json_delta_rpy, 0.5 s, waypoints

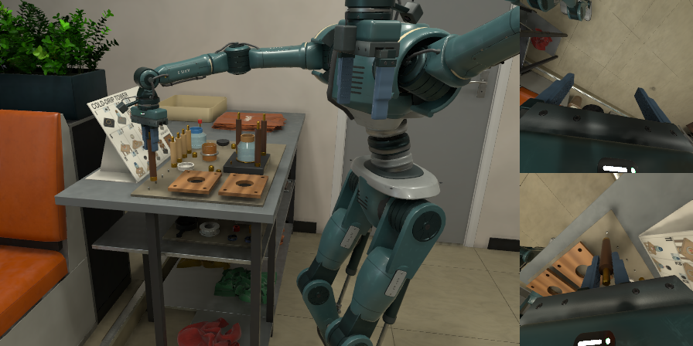R 613 -302 152, 0 0 -100, 68 -73 0, 21. L 290 420 412, 0 0 -100, 0 100 0, 110. Base. Camera 603 1025 534, -23 -91 -34, -97 24 2

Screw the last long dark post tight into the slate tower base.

{"right": {"position": {"x": -122.9, "y": -49.7, "z": 14.6}, "rotation": {"roll": 0.5, "pitch": 0.5, "yaw": 44.4}, "grip": 0.00}, "left": {"position": {"x": -0.2, "y": -0.2, "z": 0.2}}, "base": {"forward": -0.1, "left": -0.1, "turn_left": 0.0}}
